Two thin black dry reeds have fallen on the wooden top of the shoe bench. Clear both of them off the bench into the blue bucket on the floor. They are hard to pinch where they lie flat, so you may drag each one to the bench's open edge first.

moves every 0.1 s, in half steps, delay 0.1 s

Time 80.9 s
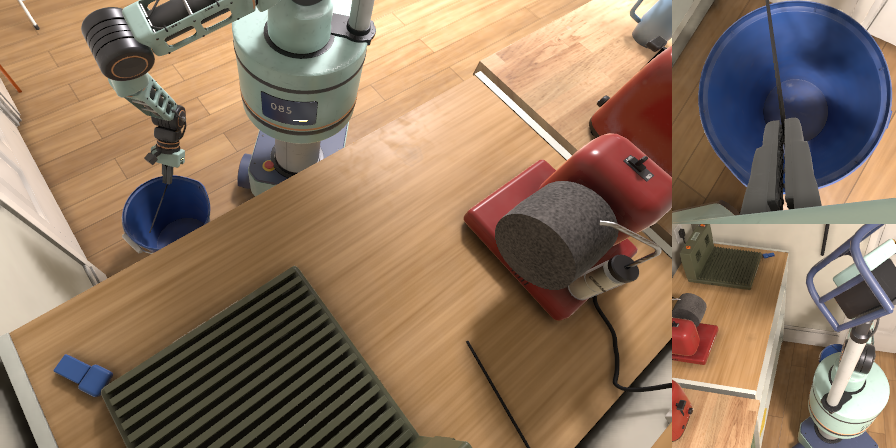C563 R397792416487582444403500522002e409654419

R503516500509500499500
R504532499516502499500
R508552497529502497500
R509566496537502496500
R510574498543502495500
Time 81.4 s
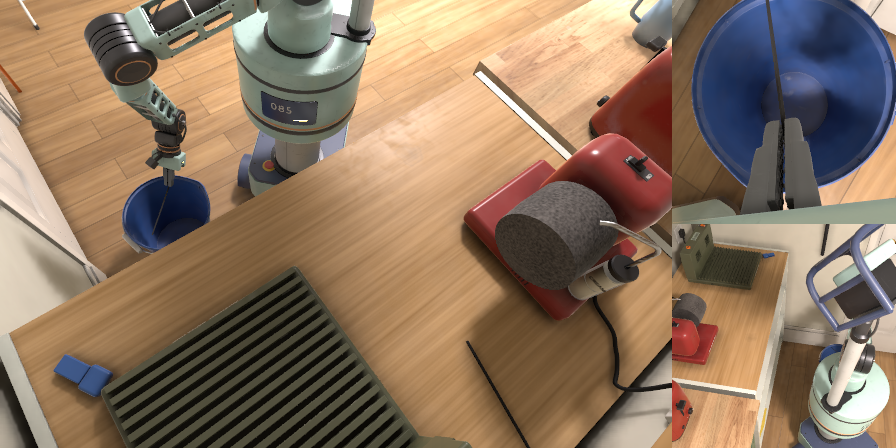C563 R398799416488589455403499523002e413656414

R510576500544502496500
R510576503545502495500
R508574504544502496500
R508574504545502495500
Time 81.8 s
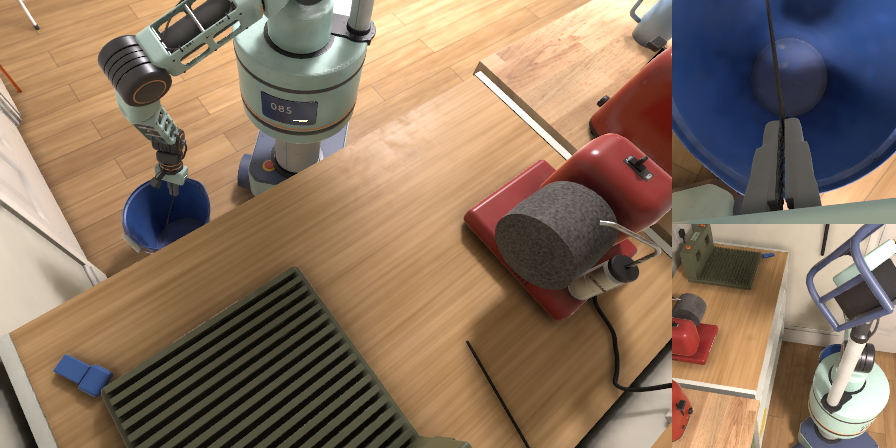C563 R400812416490597479403496523002e420663407

R507574507544502496500
R507574507545502495500
R504572509544502496500
R500568507538502498500
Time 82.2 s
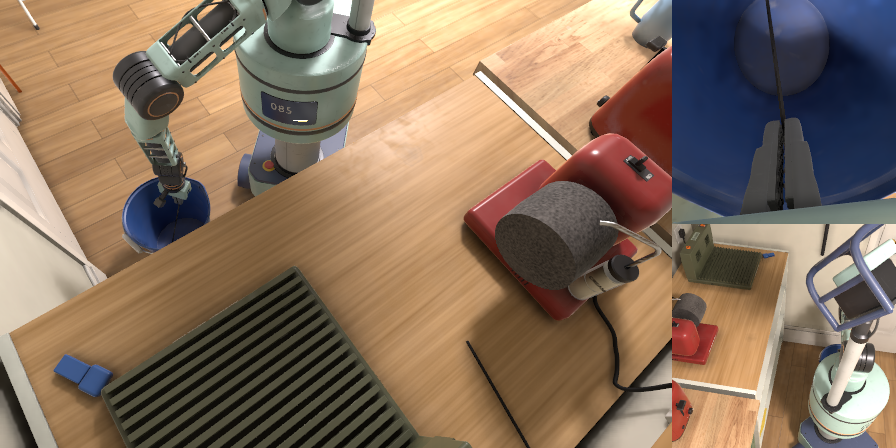C563 R402823417493600501403493523002e421671412

R499562508529502499500
R500556507
R501548504507502500514
R501532502
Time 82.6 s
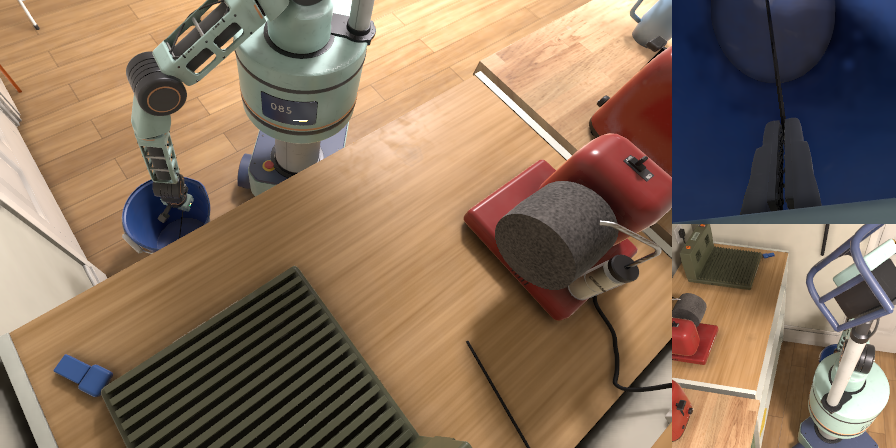C563 R401834418493598516403490522002e421683423

hold
hold
hold
hold
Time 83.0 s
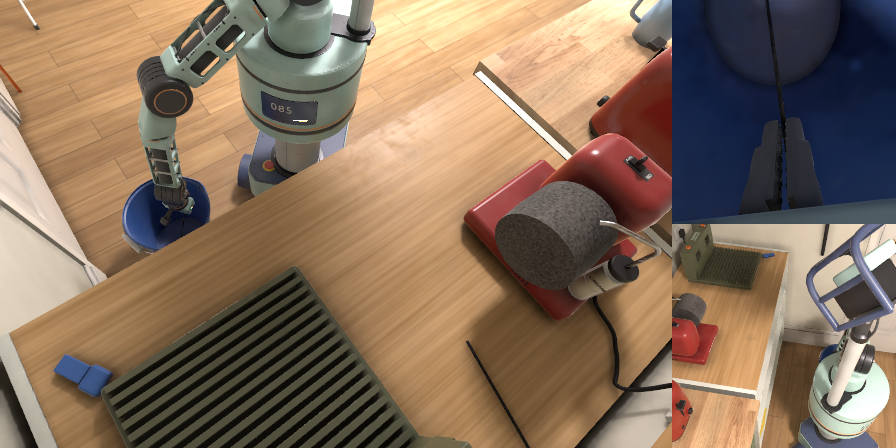C563 R402837418494598517403490523020e422686424

R500500500
hold
hold
hold
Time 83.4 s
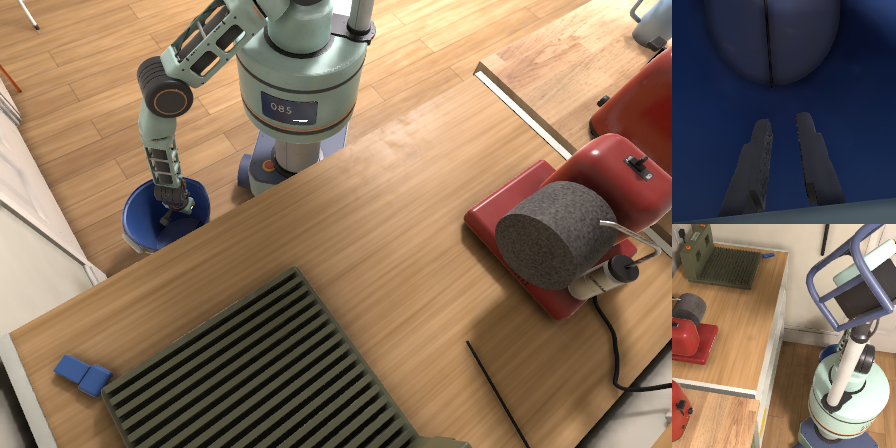C563 R402837418493598517403490523020e422686424

hold
hold
R500474500
R499446498500498500500
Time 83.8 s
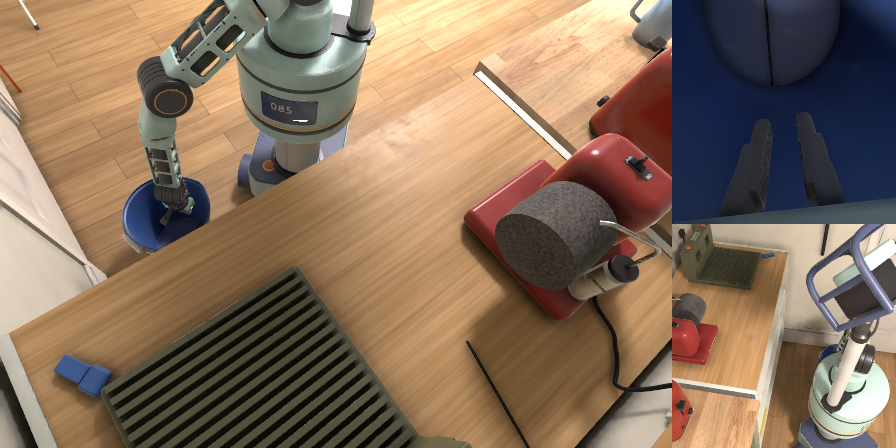C563 R402835418493598517403490523020e422685424

R497406495494496499500
R501380494486492498500
R501362492478486496500e497354397
R506354488469482495500e514358398
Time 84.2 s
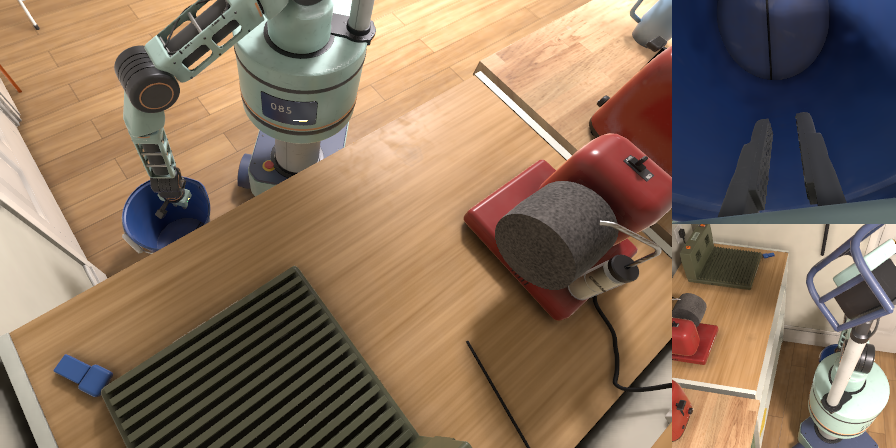C563 R401819417494599510402492519020e419665411

R509352481467480494500e516366418
R514352475464480494500e504370451
R520356466464480494500
R526358460462480495500
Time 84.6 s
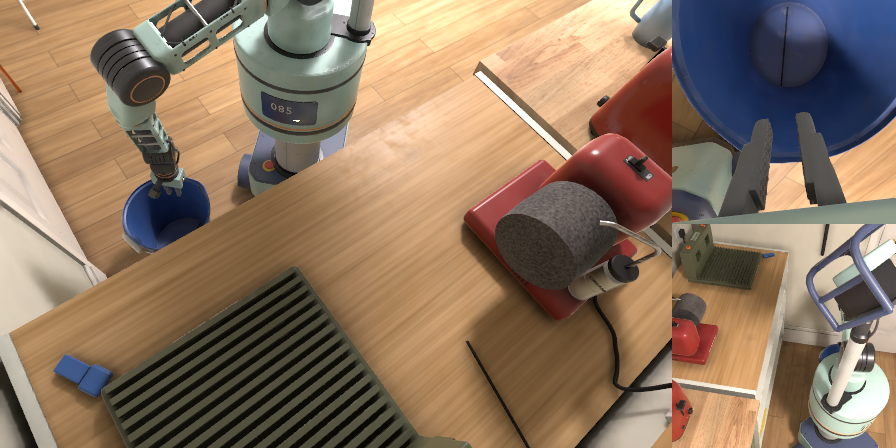C563 R403794413497599490400498509020e421643399

R532362448462478495500
R538364442462478495500
R543366436462478495500
R548370430462478495500
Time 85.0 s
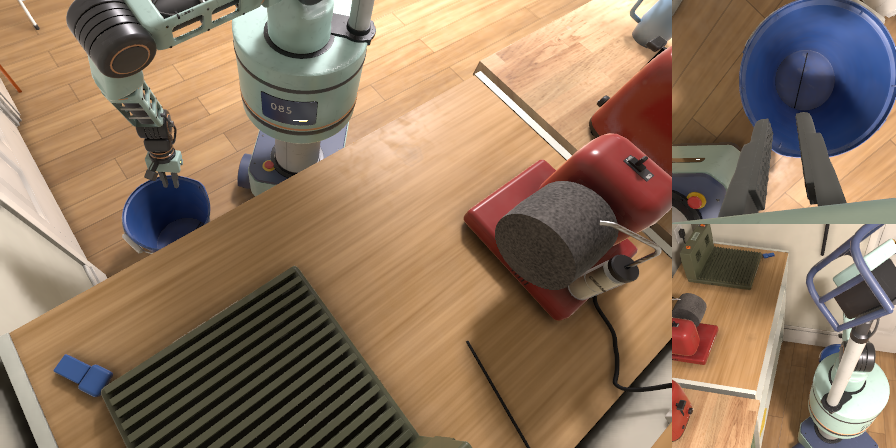C563 R409771405502595469400501497020e421624398

R552372427462478495500
R554372423462476495500
R555372425462476495500
R554372423461478493500
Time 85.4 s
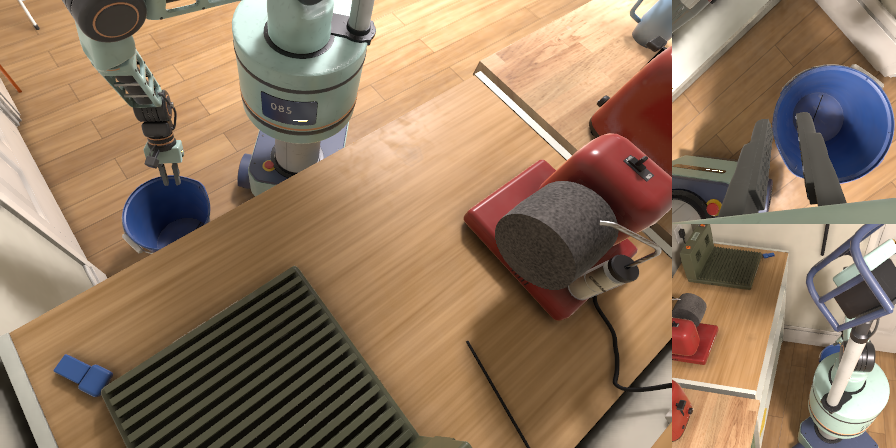C563 R418750393509587451401502484020e423606400

R555372425461478493500
R555370425464478494497
R553372429469480495500
R553372429478484496500
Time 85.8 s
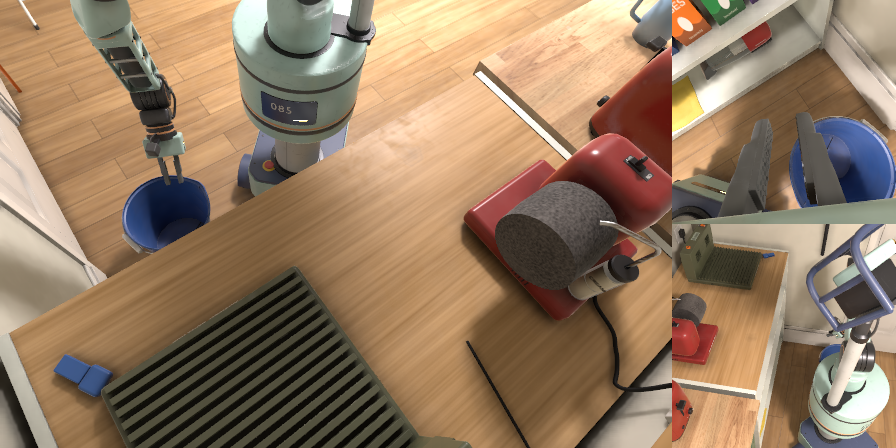C563 R428726379520573435404501471020e426591404

R551376433486490498500
R551376433492492499500
R550376436
R550376436496496498500
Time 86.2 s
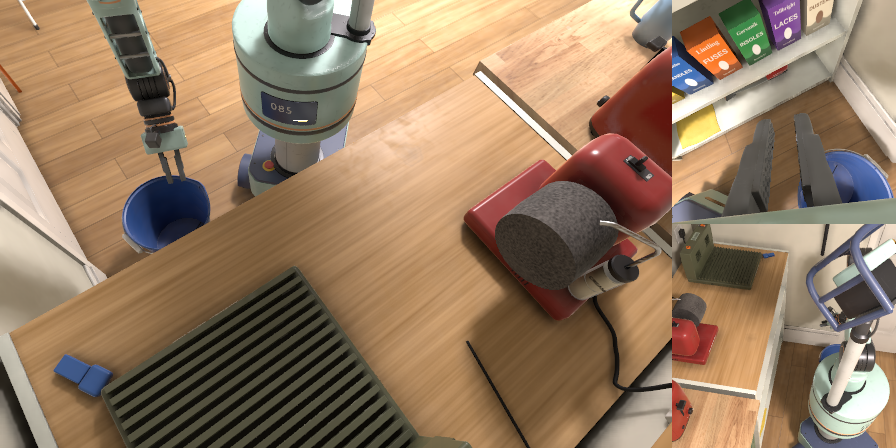C563 R436705368523570432406500467017e438573407

R550376436499496498500
R550378436499494498500
R550378436499496498500
R550378436497496500500
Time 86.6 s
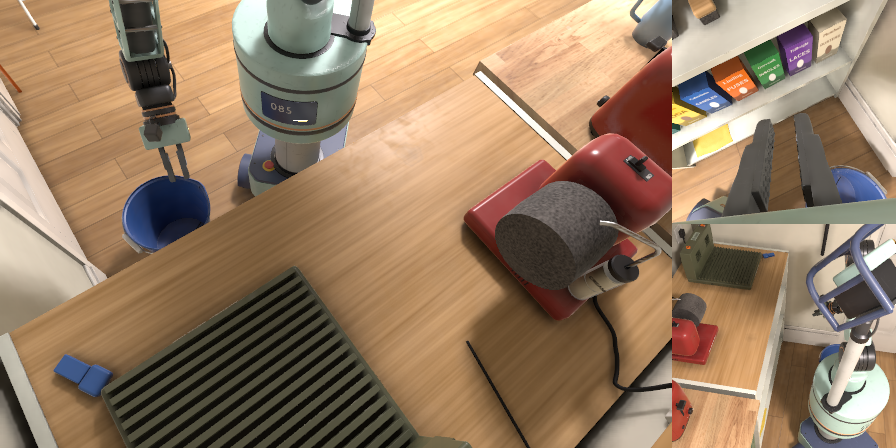C563 R444688359525569433406500465017e453555413

R552378434496496498500
R556380434
R559384431497496500500
R566388430497496500500
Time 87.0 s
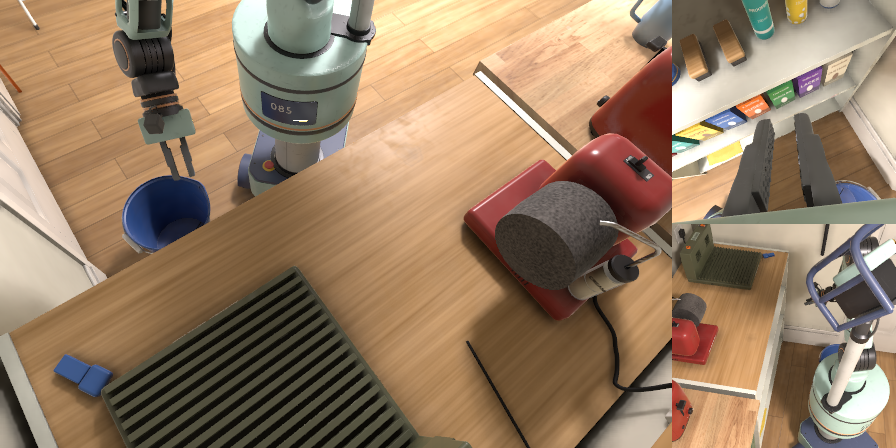C563 R453668348527568432407501463017e467543422

R572394428497494500500
R578400426
R584406424497496500500
R590414422497496500500
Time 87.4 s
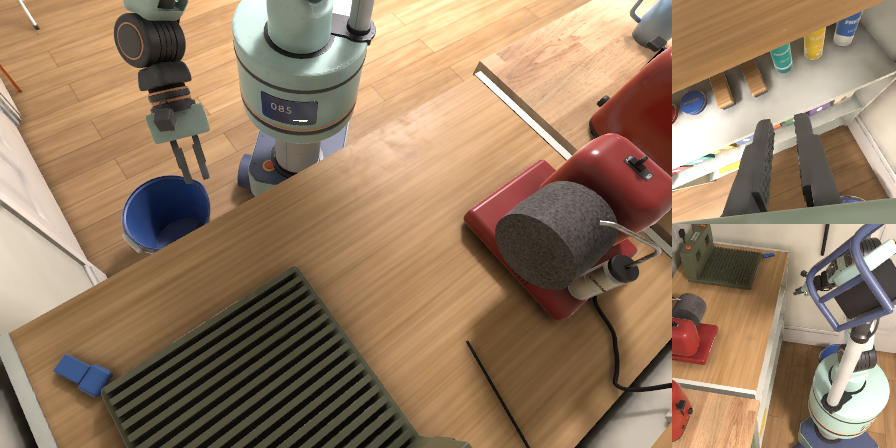C563 R465651336529568432408500461017e478537429

R596422421496496498500
R602430419496496498500
R607440420496496498500
R613448421497496500500
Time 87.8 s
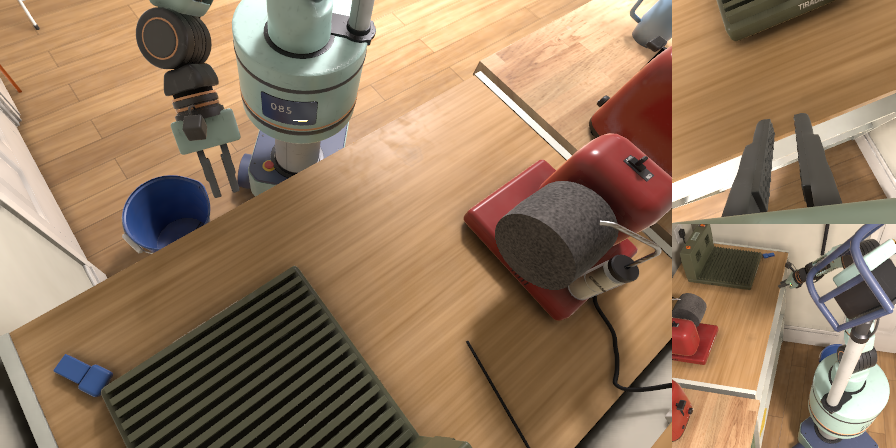C563 R484638322532566432409500458017e485535431

R616458421499496498500
R620466421499494498500
R623476421
R624482423497496500500
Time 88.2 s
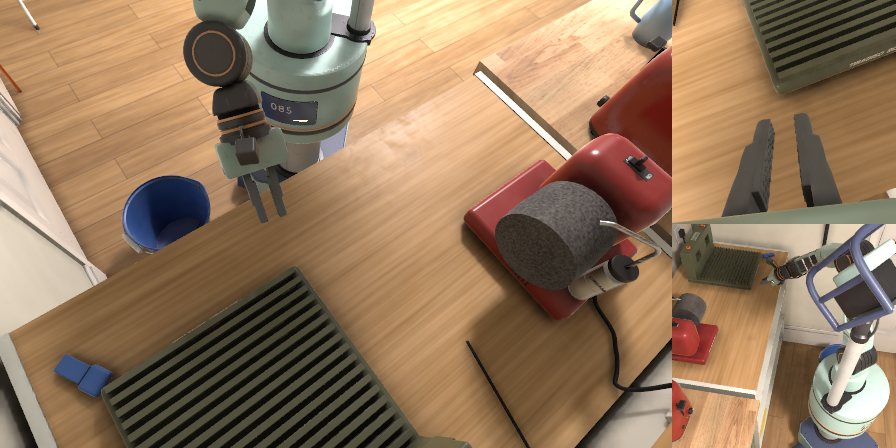C563 R502633310534566433410501456017e490537427

R625490424497496500500
R625492424496496498500
R628496425496496498500
R628498425496496498500
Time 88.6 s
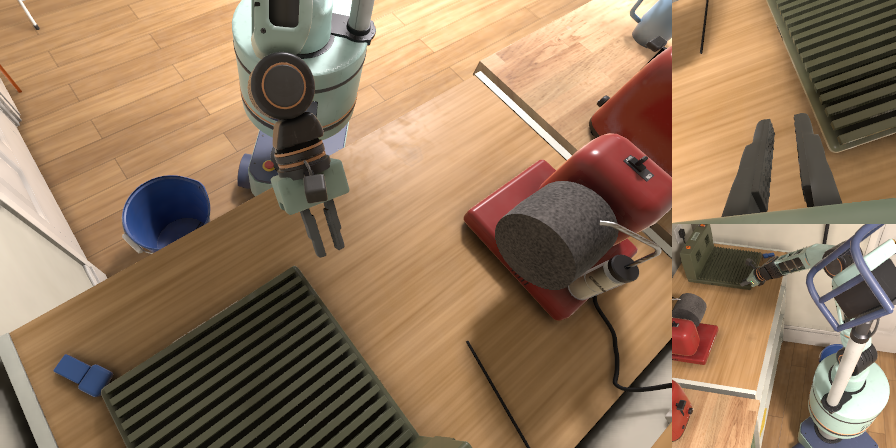C563 R525631297536564432411501454017e495541418

R626498426497496500500
R626498426497496500500
R626498426497496500500
R628496425497496500500
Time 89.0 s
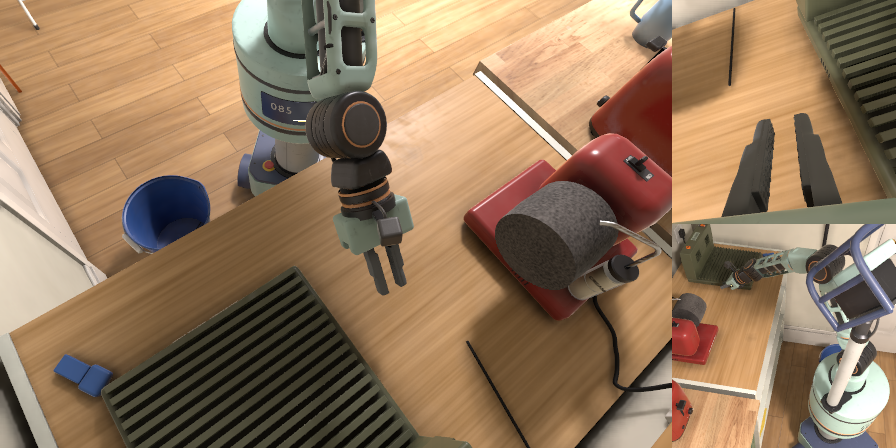C563 R544631286538564433413501452017e506547408

R625498424497496500500
R626502426497496500500
R622520430496496498500
R613540435496496498500
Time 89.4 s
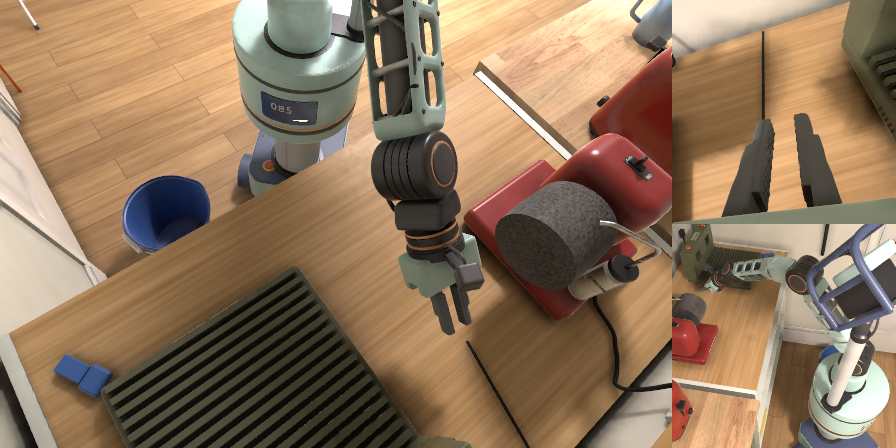C563 R565632274540563433414500449017e522557399

R588564448
R561578465497498500500
R531576481
R511564492
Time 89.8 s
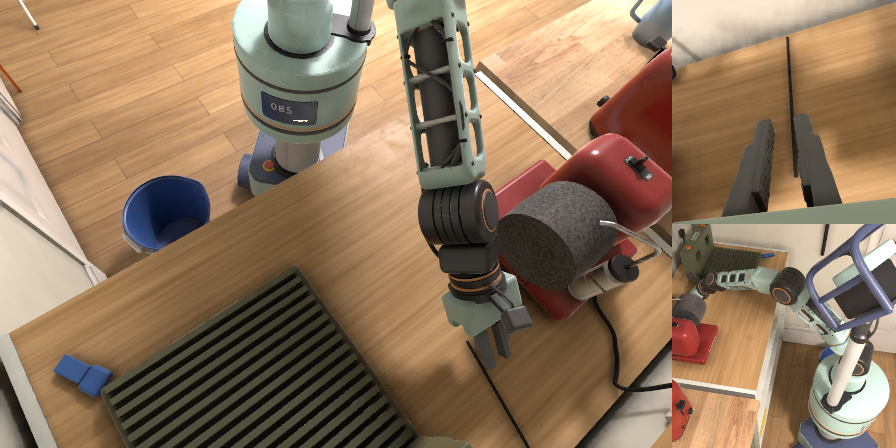C563 R577644267541562433414500448017e528568391

R502538496
hold
hold
hold
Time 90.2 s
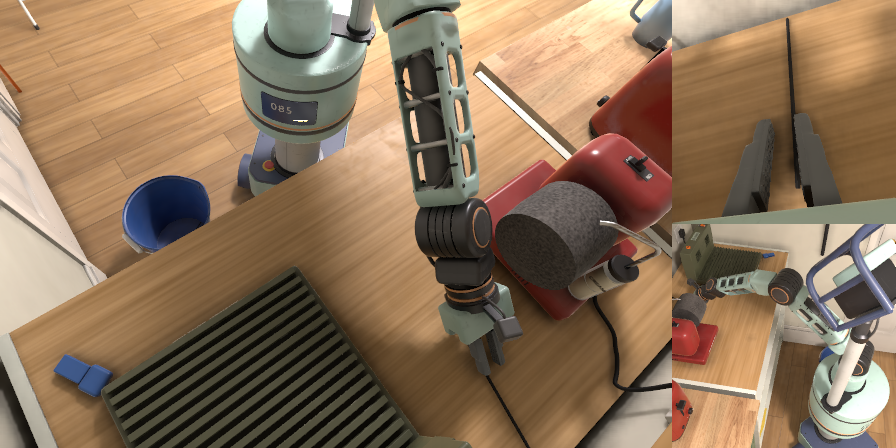C563 R578649267541561432414500448017e527571388

hold
R500500500
R498500501
R495502503500502500500
R491504504
R489504505500504500500
R491508504
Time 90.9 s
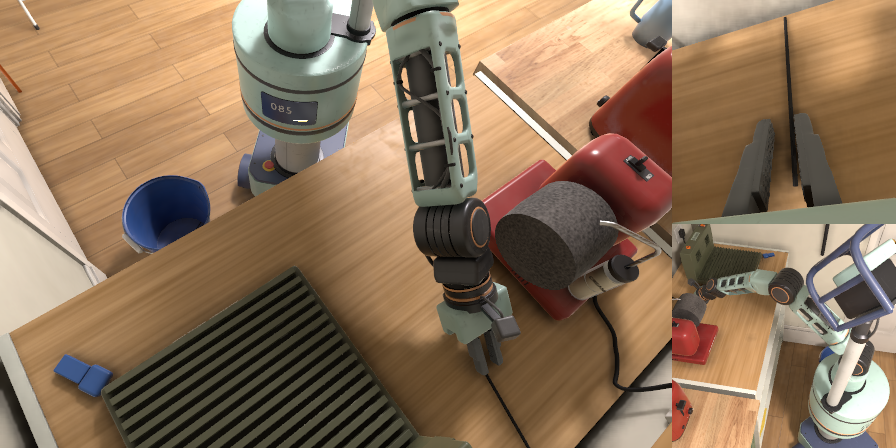C563 R577649267540561432414500449017e526570389

R495510503
R498512501
R498514501
R500514500
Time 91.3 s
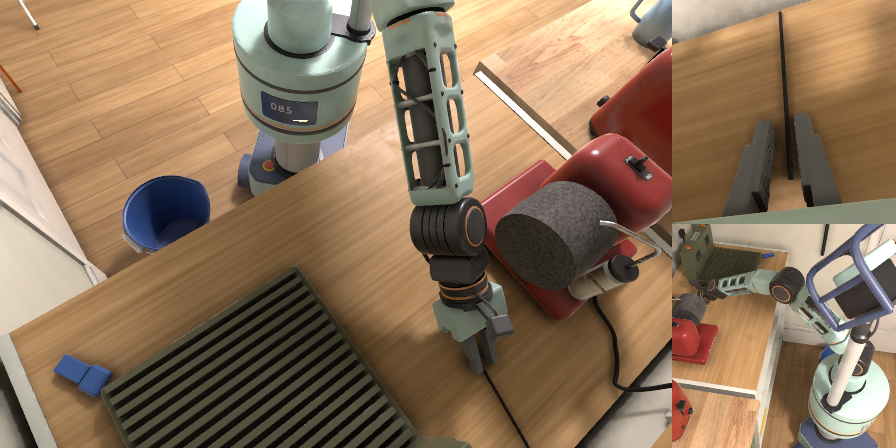C563 R576651267540561432413500450017e525570388

R500514500
R500500500
hold
hold
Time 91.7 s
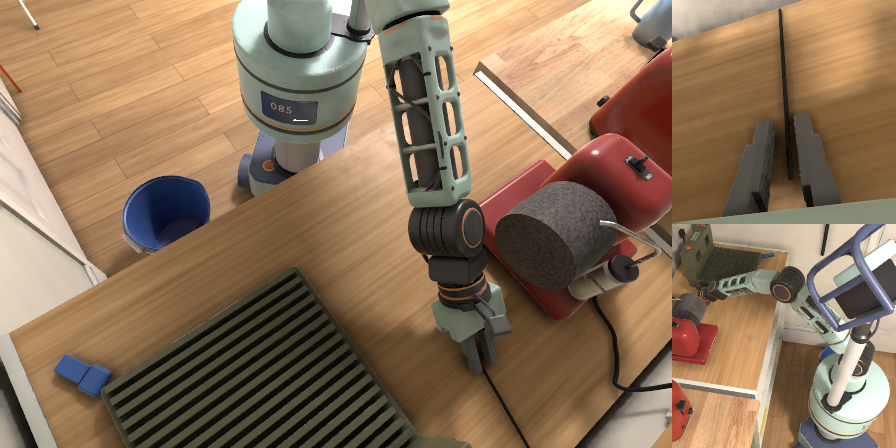C563 R576651267540561431413500450017e524570388

hold
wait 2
R499502498
R499504498500500500483
hold
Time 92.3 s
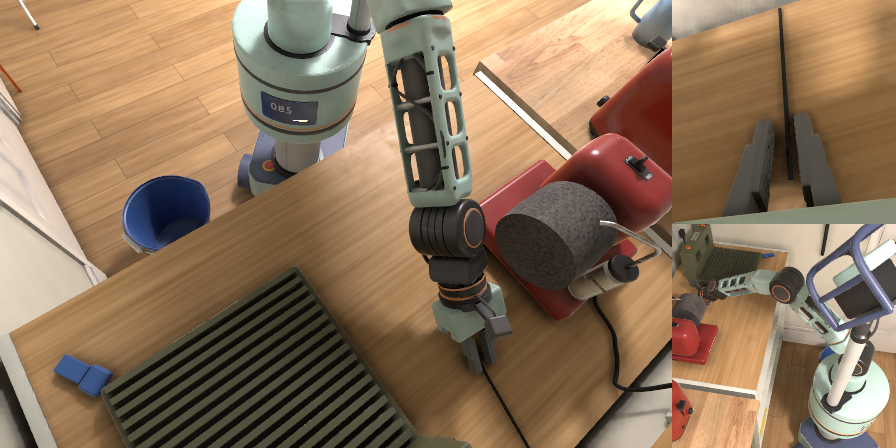C563 R576651267540561432413500450017e525570388

hold
R500504500
hold
hold
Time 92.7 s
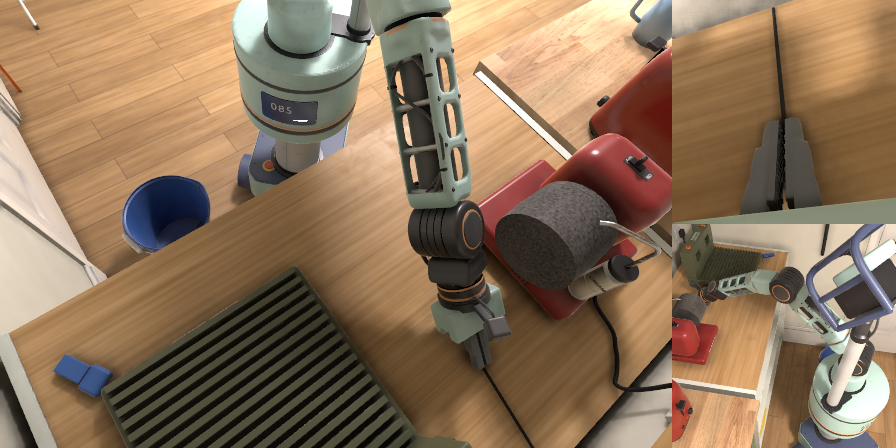C563 R576652267540561432413500450002e525571388

R500498500
R500486500
R500470500
R500448500
R500432503
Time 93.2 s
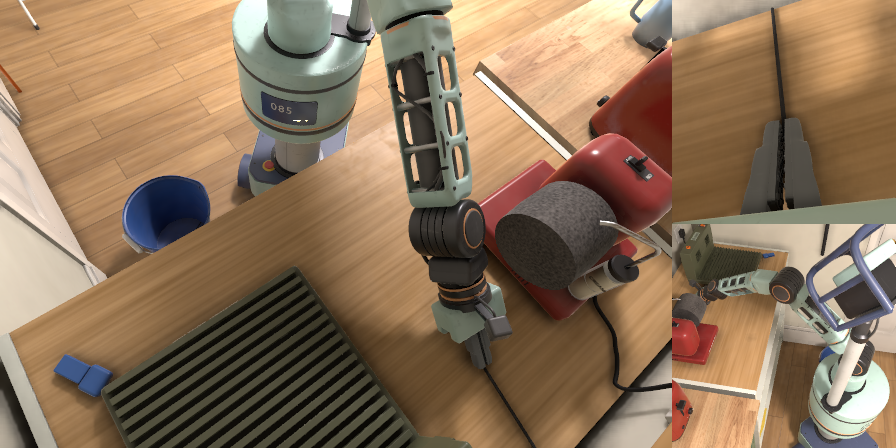C563 R576648267540561432413500450002e526569389

R500430500
R498436501
R500460500
R500480500
